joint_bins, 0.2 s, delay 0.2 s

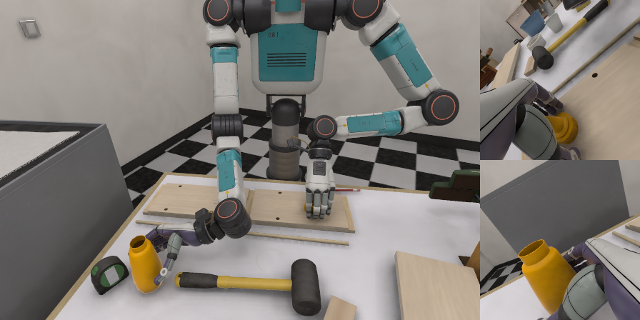R joints 24 -3 -16 59 -68 -82 172, 584 -268 59, 79 -45 -42, -50 -87 0, 88, tips 15 -4 122, 21 98 120, 4 99 123, -12 99 120, -28 97 101. L joints 14 44 -72 128 -12 -80 79, 296 96 35, 0 0 -100, -100 0 0, 63, tips 15 -9 122, 21 -87 123, 4 -87 123, -13 -88 119, -28 -89 104. Torso joints 434. Camera 933 46 555, -84 -20 -50, -20 98 -5

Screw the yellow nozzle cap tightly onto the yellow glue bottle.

128 128 128 128 128 128 128 193 128 130 128 128 128 128 128 126 128 128 126 128 128 127 128 128 128 128 128 128 128 128 148 128 127 128 128 130 128 128 130 128 128 130 128 128 129 128 128
